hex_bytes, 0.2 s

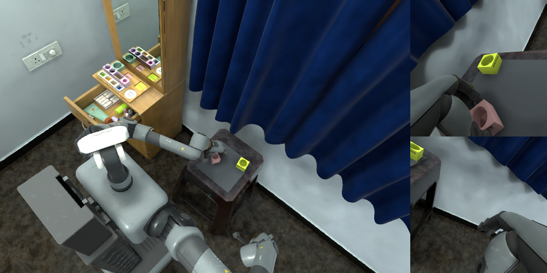R 365 1234 185, -1 100 0, 85 0 53, 96, tips 17 -13 122, 29 106 123, 6 107 125, -18 107 121. L 195 1263 621, 0 100 0, -94 0 -34, 42, tips 17 -16 124, 26 -74 125, 6 -74 125, -13 -42 57. Base. Camera 1365, 10 86 50, 99 -11 0

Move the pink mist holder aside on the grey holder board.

8008008008008008000008008008008008008008008008008008008008008008008008008008B87F385A8008007CF8028007C3803800800800800800800
